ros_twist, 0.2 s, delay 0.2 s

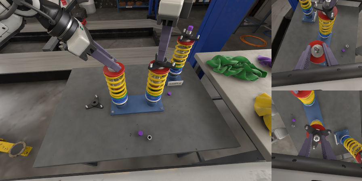R 481 -120 1055, 0 0 -100, 91 -40 0, 30. L 479 55 1022, 22 -53 -82, -92 -38 0, 40. Base. Head -3 52. Camera 145 -5 1284, 61 -4 -79, -6 -100 0

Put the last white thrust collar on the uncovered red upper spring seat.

right_twist: {linear: {x: 0.000, y: 0.000, z: 0.001}, angular: {x: 0.00, y: -0.01, z: 2.01}}
right_gripper: {position: 0.030}
left_twist: {linear: {x: 0.000, y: 0.000, z: 0.000}, angular: {x: 0.00, y: 0.00, z: 0.00}}
left_gripper: {position: 0.030}
cmd_vel: {linear: {x: 0.000, y: 0.000}, angular: {z: 0.00}}
head: {pan: 0.00, tilt: 0.00}
